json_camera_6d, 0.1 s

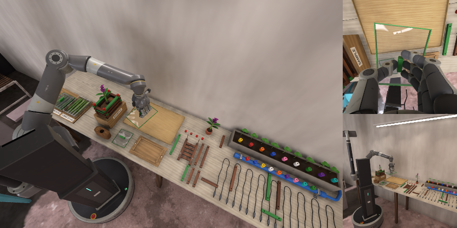R -209 -18 1098, -7 58 81, 81 51 -30, 9, tips 0 -17 175, 30 11 177, 0 16 178, -30 14 177. Base. Camera 1139, 6 -58 -81
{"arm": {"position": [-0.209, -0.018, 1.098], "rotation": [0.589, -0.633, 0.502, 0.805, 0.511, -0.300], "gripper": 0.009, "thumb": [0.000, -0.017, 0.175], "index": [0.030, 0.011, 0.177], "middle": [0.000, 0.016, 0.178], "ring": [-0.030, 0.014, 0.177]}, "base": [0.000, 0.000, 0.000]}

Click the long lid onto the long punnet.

{"arm": {"position": [-0.209, -0.018, 1.098], "rotation": [0.589, -0.633, 0.502, 0.805, 0.511, -0.300], "gripper": 0.000, "thumb": [0.000, -0.010, 0.173], "index": [0.030, 0.011, 0.177], "middle": [0.000, 0.007, 0.175], "ring": [-0.030, 0.011, 0.176]}, "base": [0.000, 0.000, -0.001]}
